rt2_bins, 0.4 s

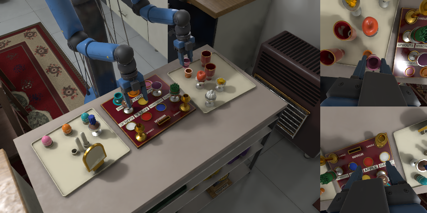R 556 -138 153, 28 -2 -96, -13 -99 -1, 70. L 470 224 123, 23 -2 -97, -12 -99 -1, 41. Base. Camera 1229 -521 1029, -51 38 -77, 62 78 -2

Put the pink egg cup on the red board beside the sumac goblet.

0 103 60 135 129 134 117 65 100 60 113 128 130 116 160 128 128 128
